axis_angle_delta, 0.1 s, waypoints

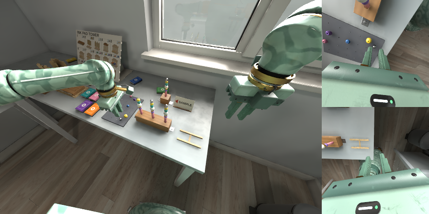R 439 -188 212, 0 1 -100, 0 -100 -1, 26. L 496 256 79, 1 -1 -100, -100 9 -1, 19. Base. Camera 205 11 475, 66 9 -74, 14 -99 0

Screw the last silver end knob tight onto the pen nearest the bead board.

right position: 0.0 0.0 0.0; rotation: -0.83 0.42 0.35 0.2
left position: 0.3 1.2 -3.5; rotation: 0.00 0.01 1.00 4.5
base: 0.0 0.0 0.0
